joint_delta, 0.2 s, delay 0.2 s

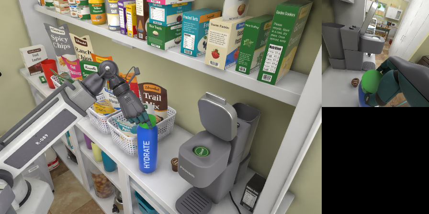R joints 57 121 39 -41 -100 92, 225 -508 247, 17 -39 -91, -92 -40 0, 36, tips 15 8 123, 15 84 123, 7 33 70, -8 28 64, -17 31 57. Torso joints 664. Camera -453 -564 753, 84 0 -55, 1 -100 1

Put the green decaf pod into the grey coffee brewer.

R501499500501501500503t499498500i501502500m500500500r499500500l501500500
